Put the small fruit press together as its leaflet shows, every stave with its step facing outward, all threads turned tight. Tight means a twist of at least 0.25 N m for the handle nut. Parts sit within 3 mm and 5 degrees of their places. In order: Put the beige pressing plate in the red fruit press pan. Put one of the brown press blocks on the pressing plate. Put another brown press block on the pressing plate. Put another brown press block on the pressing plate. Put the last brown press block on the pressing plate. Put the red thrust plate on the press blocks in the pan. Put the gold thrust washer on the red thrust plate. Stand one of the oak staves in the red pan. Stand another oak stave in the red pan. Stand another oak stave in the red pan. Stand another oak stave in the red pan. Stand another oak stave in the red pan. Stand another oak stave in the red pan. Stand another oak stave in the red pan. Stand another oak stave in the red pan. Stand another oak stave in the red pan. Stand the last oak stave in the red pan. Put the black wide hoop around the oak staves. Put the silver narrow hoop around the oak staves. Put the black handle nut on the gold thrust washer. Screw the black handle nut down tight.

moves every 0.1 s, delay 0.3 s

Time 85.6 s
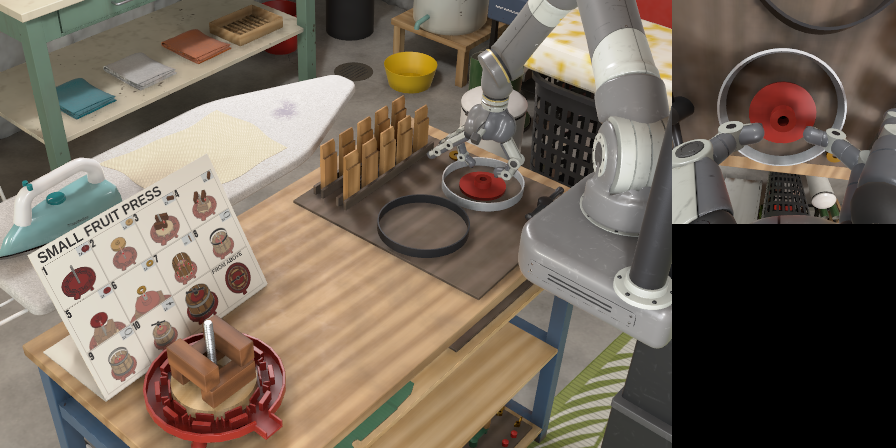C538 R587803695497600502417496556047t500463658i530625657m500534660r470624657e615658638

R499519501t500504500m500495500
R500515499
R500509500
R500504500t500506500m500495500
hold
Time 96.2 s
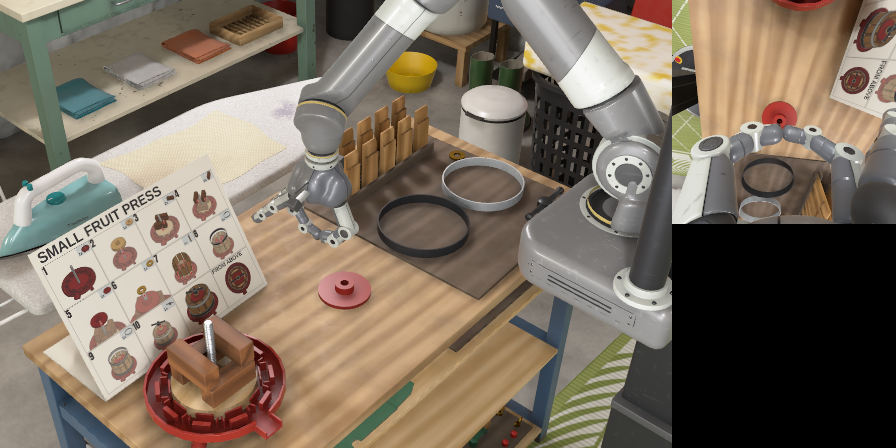C538 R492769588497600502417496556000t500487658i530624657m500508661r470624657e559627578

R507505510500505500500t500501499i500493506r500493505
R512513518500508500500i500493506m500496498r500493506
R516520524500510500500i500493505
R518531526500511500500t500498500i500497502m500501499r500499501
R517541525500511500500t500488501i500504496m500514500r500503497
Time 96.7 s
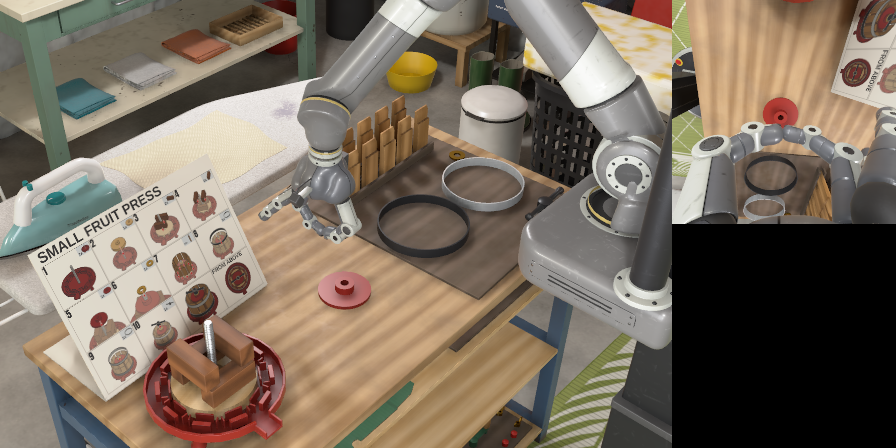C538 R494769592497600503420496560000t500487658i530618662m500507661r470618661e560626579

R513547520500509501500t500480502i500511492m500525500r500508494
R508550513500506501500t500479500i500510492m500525500r500508494
R505545507t500485499r500505496
R502537502
R501526500
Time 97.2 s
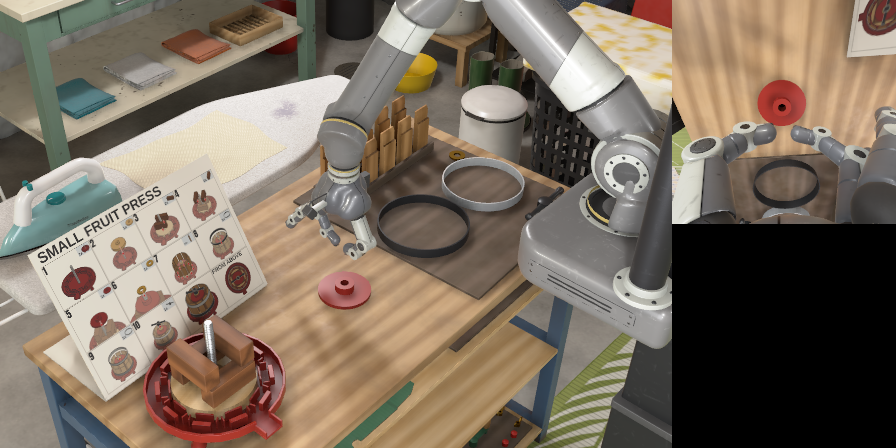C538 R502787604498600502432497573017t500478659i530618662m500519660r470620661e555635587

R501517500r500502498
R500509500
hold
hold
R501501500500501500500
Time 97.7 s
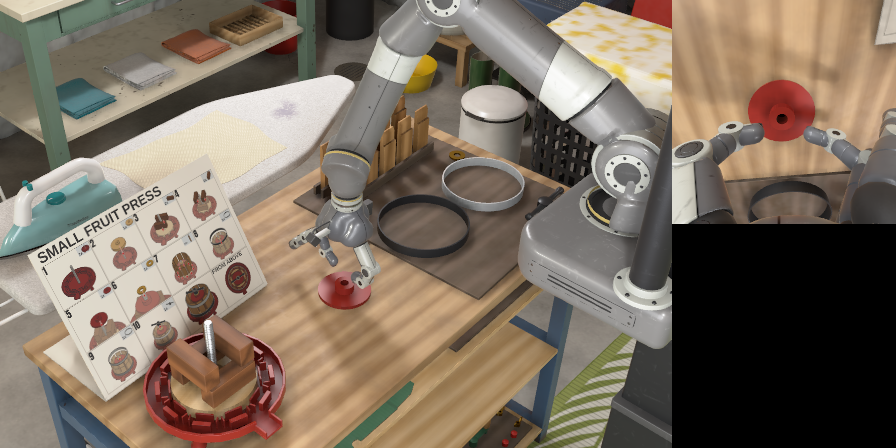C538 R504805606498600503434497575048t500463658i530624657m500535660r470622659e546647590

hold
R500501500
hold
hold
hold
R500505499
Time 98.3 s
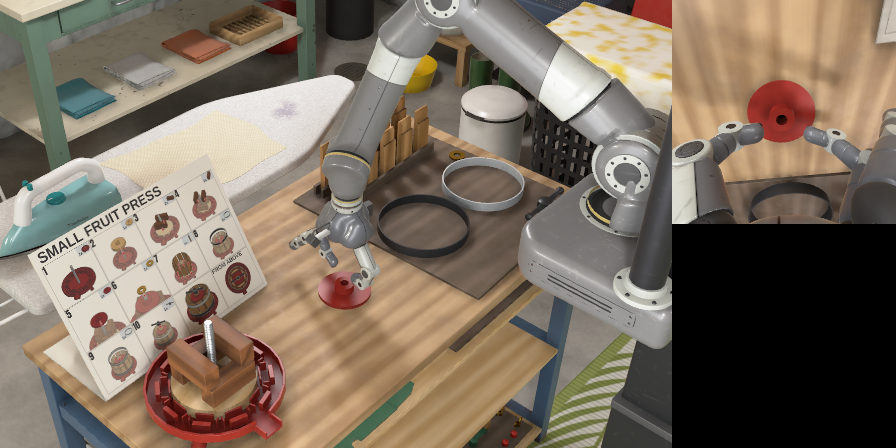C538 R504806606498600503434496575048t500463658i530624657m500535660r470622659e546648590

R500510499
R500516499
R499520499
R499518500
R500512500
R500506500
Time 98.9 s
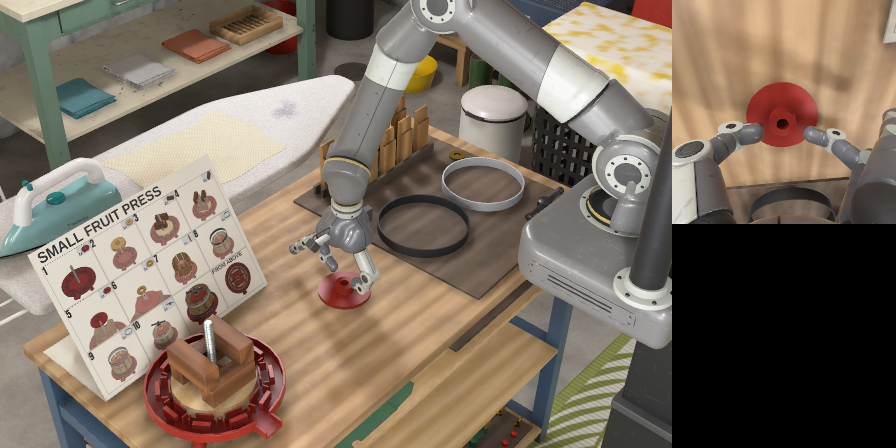C538 R504809605498600503434497575048t500463658i530624657m500535660r470622659e544651591

hold
hold
hold
R500502500
R500503500
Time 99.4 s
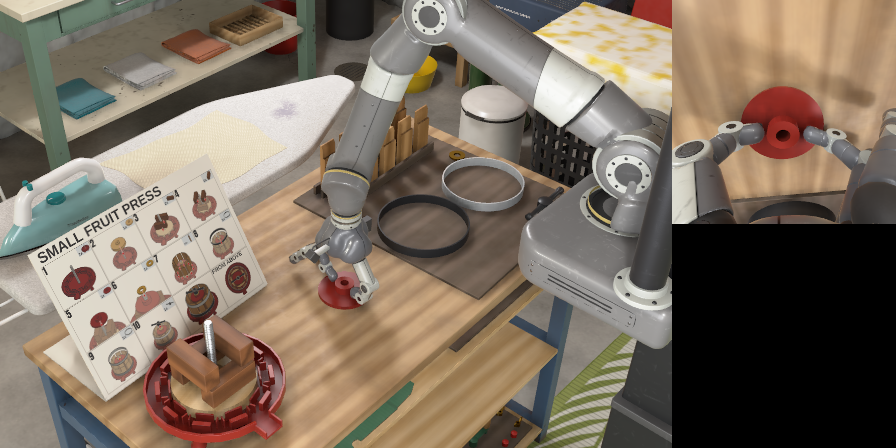C538 R504815605498600503434497575048t500463658i530624657m500535660r470622659e542655591

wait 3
Rt500504501m500495500
hold
Rm500495500
Rt500506500m500495500
Rm500495500
Rt500505500m500495500
Rt500499501m500499500
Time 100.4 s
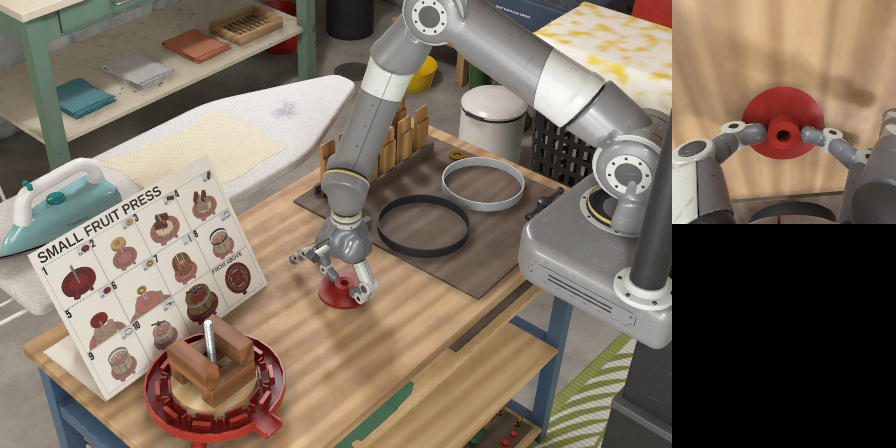C538 R504815605498600502434497575040t500466658i530624657m500530660r470622659e542655591

Rt500504498i500497502m500490495r500501499
R500503501t500511495i500493506m500480489r500497502
Rt500517492i500492506m500473484r500493505
R500503500i500492506m500474486r500492506
Rt500517493i500492506m500473486r500495504
Ri500492505r500498501
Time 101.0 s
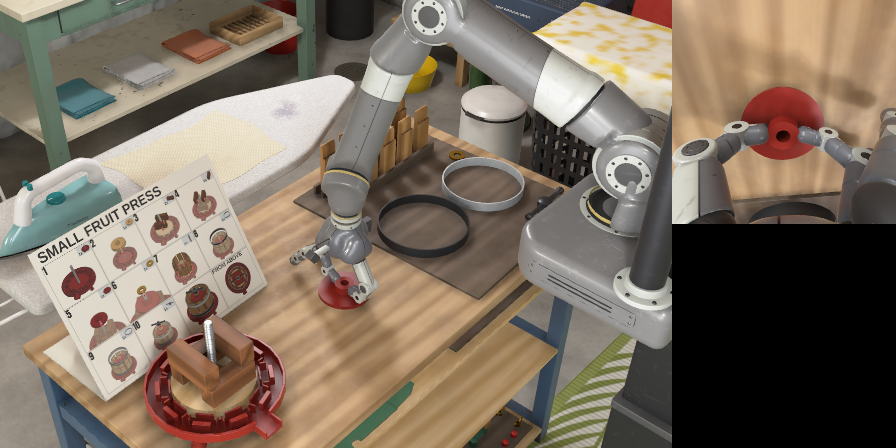C538 R504815605498600502434497575031t500470657i530621660m500525659r470620661e542655591

Ri500492505
Ri500492505r500499500
R500504501i500492505r500495503
Ri500492505r500493504
R500503501i500491504r500493504
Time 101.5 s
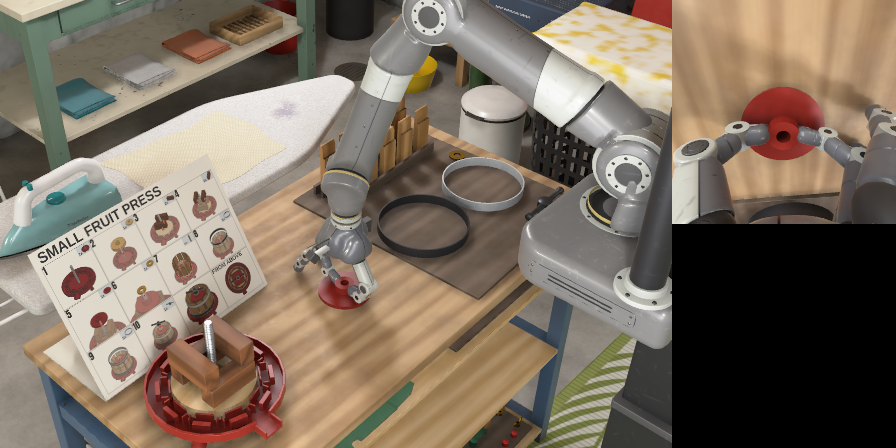C538 R504815605498600502434497575030t500471656i530609669m500525659r470608670e542656591

hold
Ri500493504r500495503
hold
hold
R500499500
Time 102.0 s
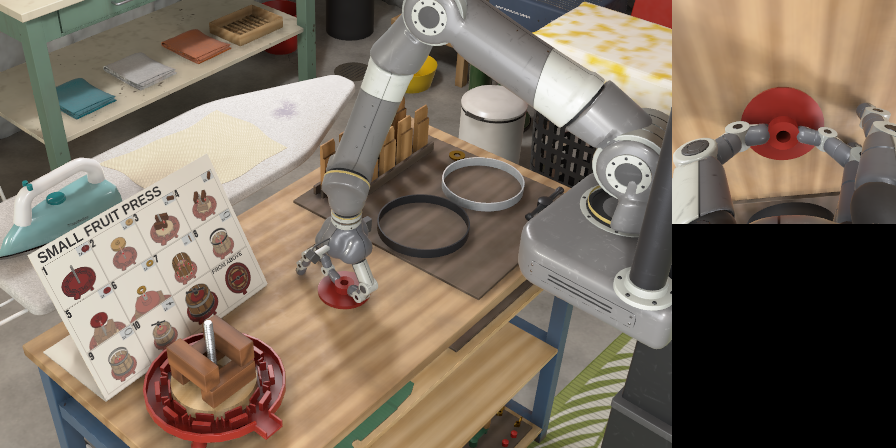C538 R503815605497600503434496575030t500471657i530601673m500525659r470603672e542655591

R500497500
R501495500i500497501r500499500
R501492499
R500491500i500498501r500499500
R500492500i500498501r500497501
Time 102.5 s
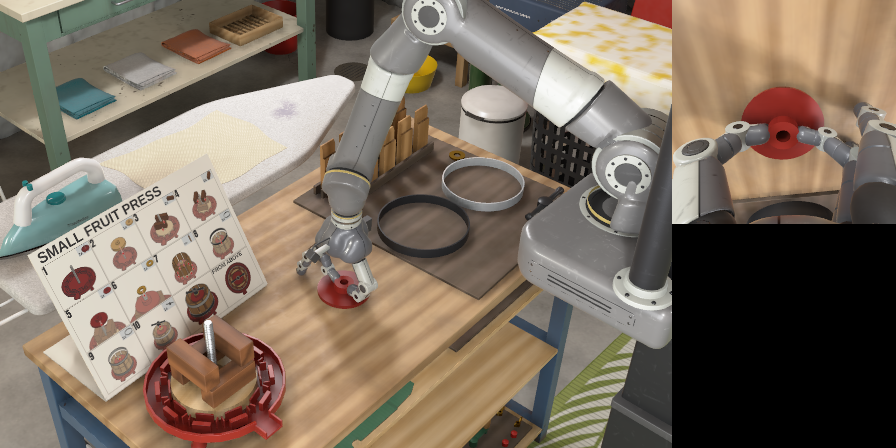C538 R503815605497600503434496575030t500471657i530599675m500525660r470601674e542655591

R500493500
Ri500499500r500496501
hold
hold
R500497500
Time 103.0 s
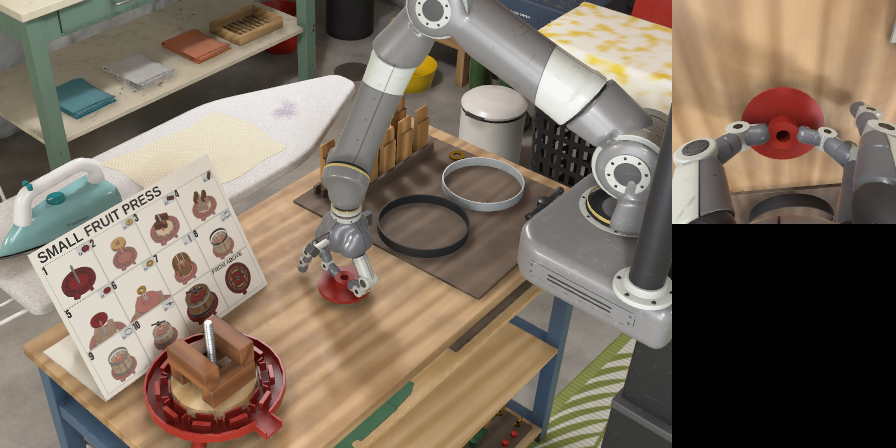C538 R504811605498600503434496575030t500471657i530595676m500525660r470597675e543652590

R500493500
R501488500
R501483500
R499477499
R498472498
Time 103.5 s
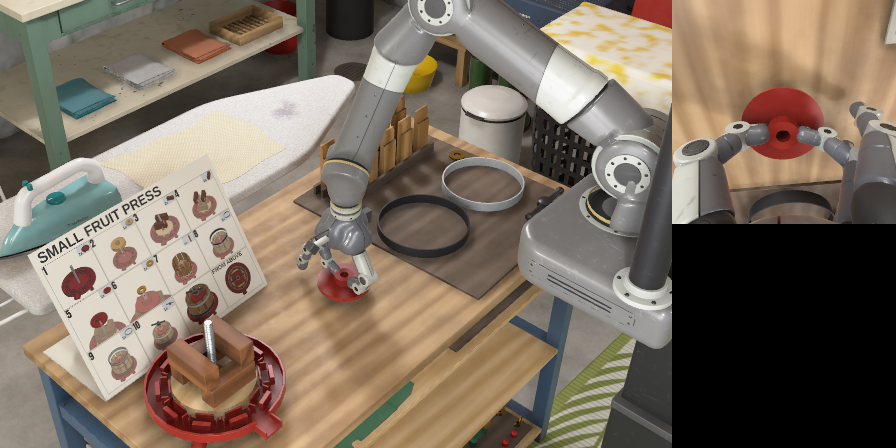C538 R503809605498600503434497575030t500471657i530594676m500525660r470594676e544651590

R497467496
R495463493
R491460488
R488461483
R484464478
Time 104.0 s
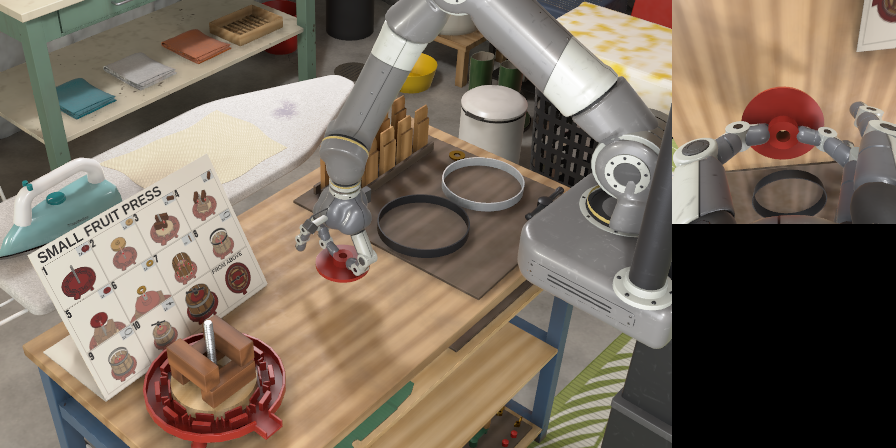C538 R502794604497600503434496575030t500471657i530594676m500525660r470594676e550641588

R481469474
R478474471
R476479468
R474484466
R473488465
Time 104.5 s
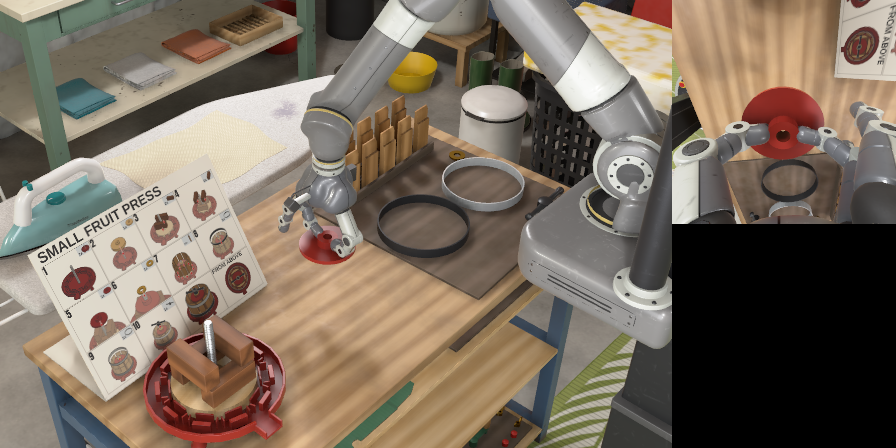C538 R494775593498600503434496575030t500471657i530594676m500525660r470594676e556630578

R473491465500499499500
R474492465
R474492464
R474491464
R474491465
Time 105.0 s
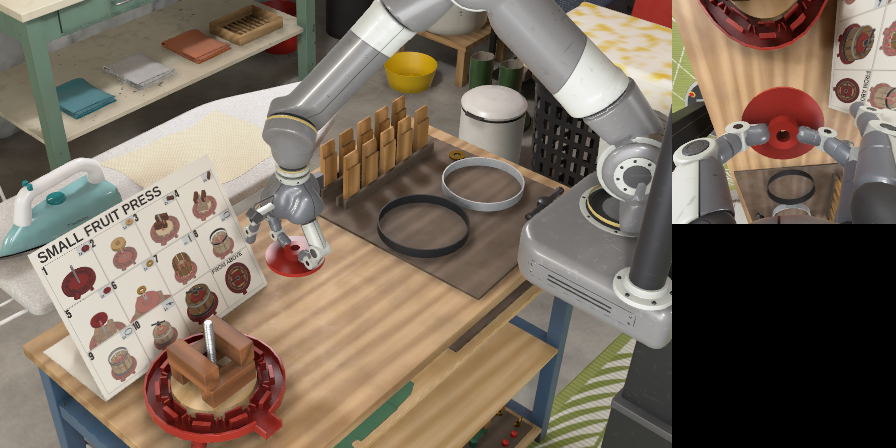C538 R479768574499600503434497575030t500471657i530594676m500525660r470594676e552630567

R474491465
R474492465e488512487
R474492464
R474492466499500500500
R475492467
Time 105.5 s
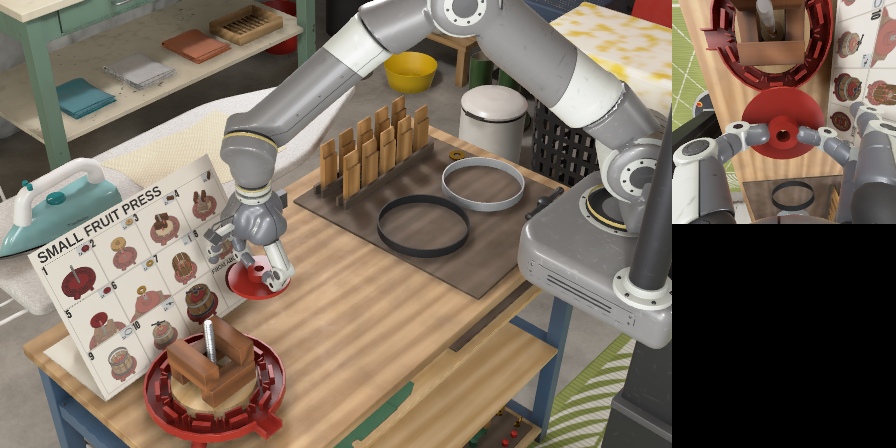C538 R464764554499600503434497575030t500471657i530594676m500525660r470594676e545635557

R478493471
R482494475
R486496480
R489498484
R492504490
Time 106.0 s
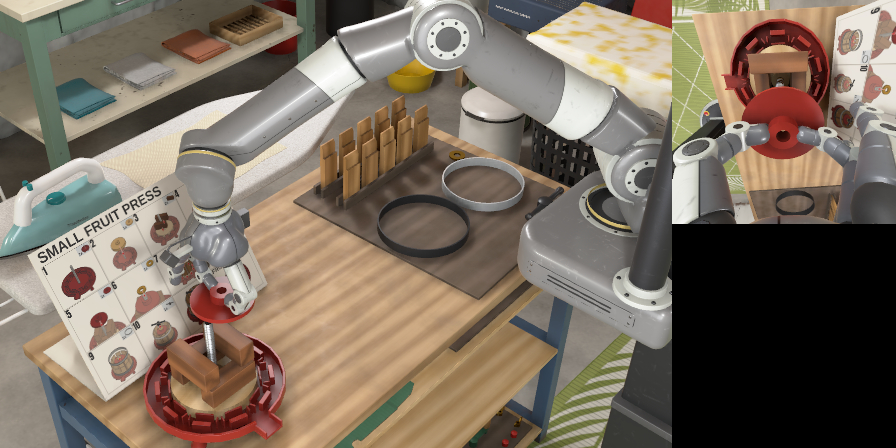C538 R450760537500600502434498575030t500471657i530594676m500525660r470594676e537644549

R495508494
R498508498
R500505499
hold
hold
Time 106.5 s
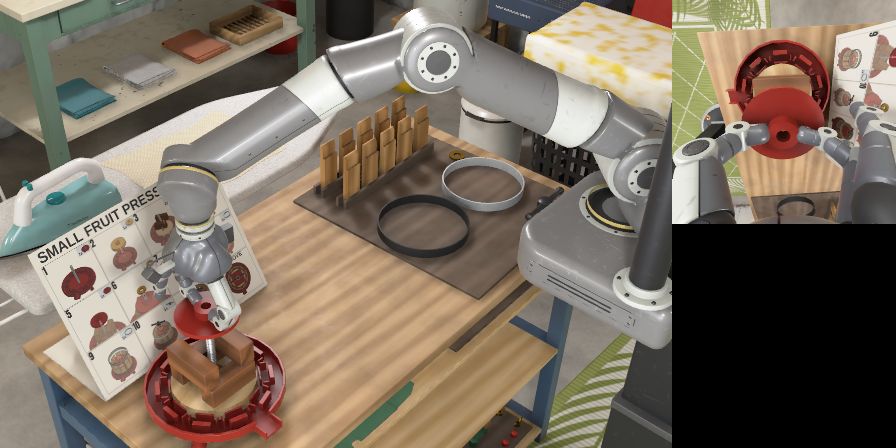C538 R445762530500600502434498575030t500471657i530594676m500525660r470594676e533651545

hold
hold
R501501500
R501503500
R501506500500500499500
R500507500
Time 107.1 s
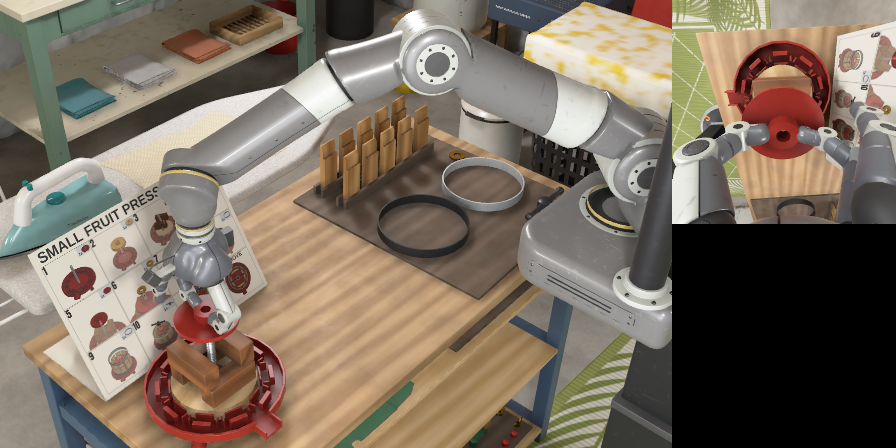C538 R445764530499600502434498575030t500471657i530594676m500525660r470594676e533651545

R500508500
R501508500
R501510500
R500511500
R500511500
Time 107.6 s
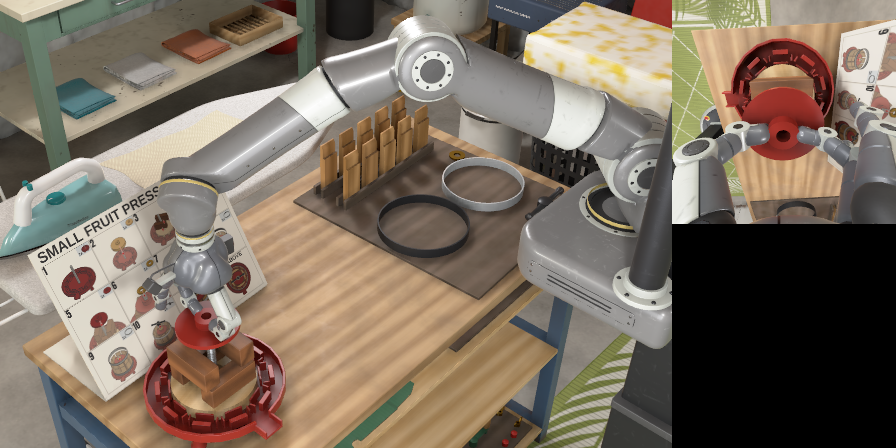C538 R445768530500600502434499575030t500471657i530594676m500525660r470594676e532654544

R500510499
R501511499
R500511500
R500508500
R500504499
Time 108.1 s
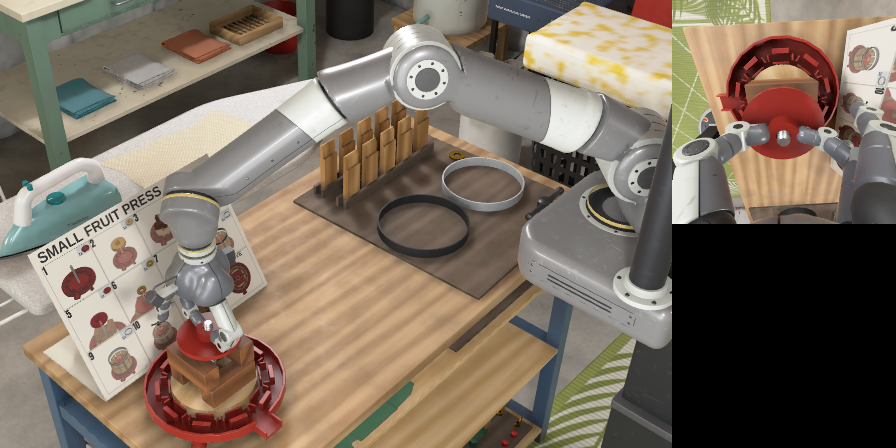C538 R445775530500600502434499575030t500471657i530594676m500525660r470594676e530657544

hold
R500500499
hold
hold
R500499500
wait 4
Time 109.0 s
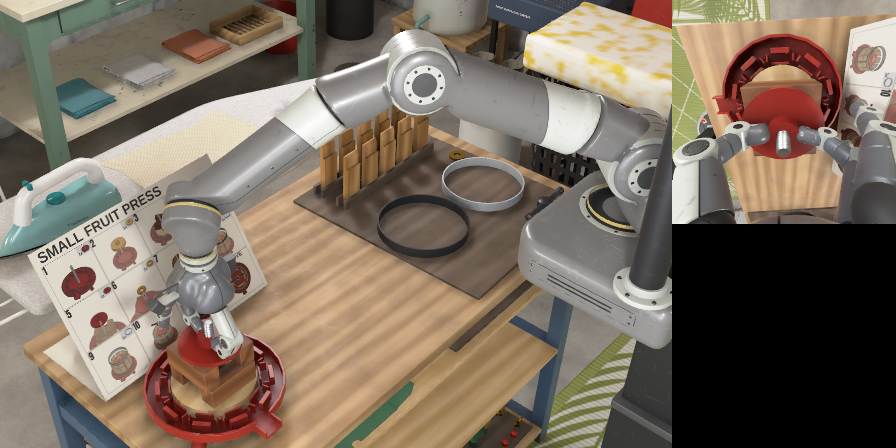C538 R445778530500600502434498575030t500471657i530594676m500525660r470594676e529659544

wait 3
R500501500t500512495m500480491
Rt500504499m500494498
Rt500499500m500501500
Rt500498500m500502500
Rt500497499m500503499
Rt500496500i500502499m500504500r500502499
Rt500493501i500515492m500508500r500514493
Rt500495500i500517491m500506500r500517491
Rt500497501i500516490r500520488
R501501500t500499500i500515489m500501500r500514490
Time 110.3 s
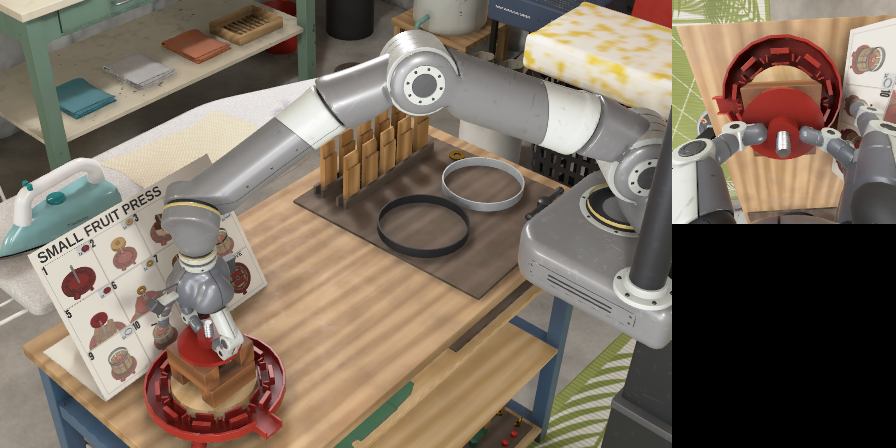C538 R445778530500600502434498575039t500467657i530596676m500529660r470596675e529659544

Ri500513490r500512491
Rr500508494
Rt500501500i500505496r500505496
Rr500502498
Ri500502499
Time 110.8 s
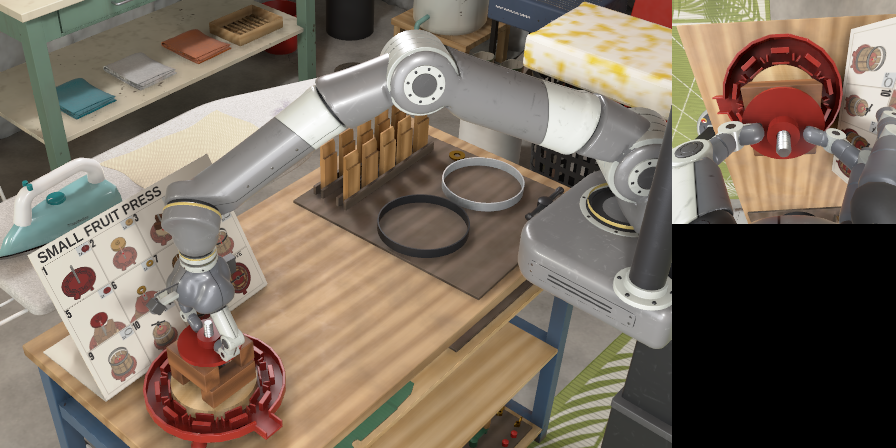C538 R445778530500600502434498575048t500463658i530619661m500534660r470619661e529659544

R500500500
R500496500
R500490500
R501481501
R503476503501501500500t500499500
R507482510501503500500
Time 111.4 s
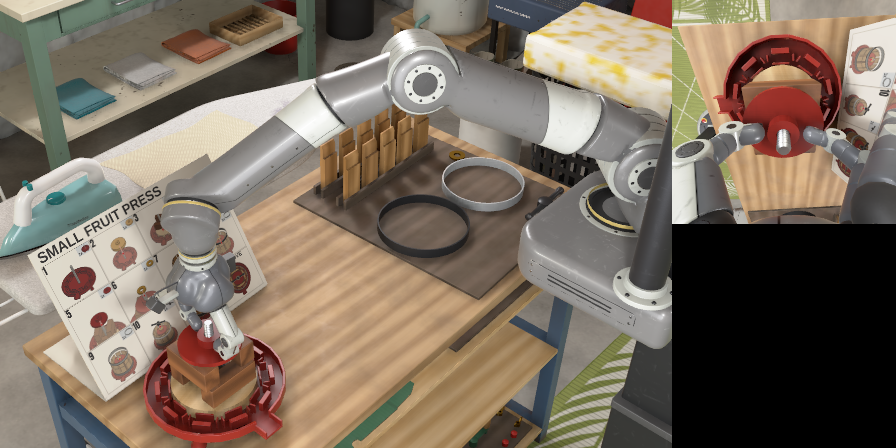C538 R445777530500600502434498575047t500464658i530625657m500534660r470624657e529659544

R513493519500505500500
R519502531499507500500
R525506540500509499500
R530508546500510499500
R532509549500511500500
